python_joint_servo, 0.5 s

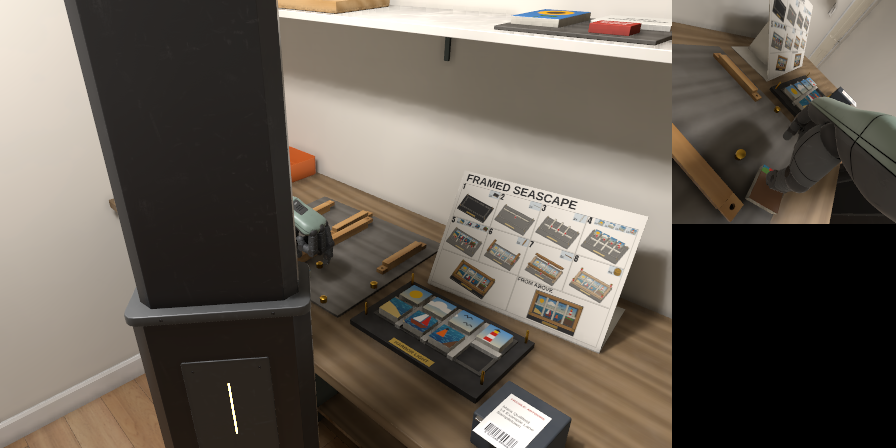R joints 3 -5 97 -35 -109 114, 375 -136 80, 0 -3 -100, -54 -84 3, 41, tips 19 15 149, 19 97 150, 8 52 90, -13 48 80. Torso joints 826. Base. Camera -776 -137 782, 88 -5 -47, -7 -100 -3
arm.servo_j([0.046, -0.083, 1.689, -0.614, -1.908, 1.982])
arm.gripper.move(0.041)
arm.move_thumb(0.019, 0.015, 0.149)
arm.move_index(0.019, 0.097, 0.150)
arm.move_middle(0.008, 0.052, 0.090)
arm.move_ring(-0.013, 0.048, 0.080)
torso.move(0.826)
base.move(0.000, 0.000, 0.000)

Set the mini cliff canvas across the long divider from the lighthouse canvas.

arm.servo_j([-0.064, -0.070, 1.661, -0.547, -1.963, 2.112])
arm.move_ring(-0.014, 0.049, 0.079)
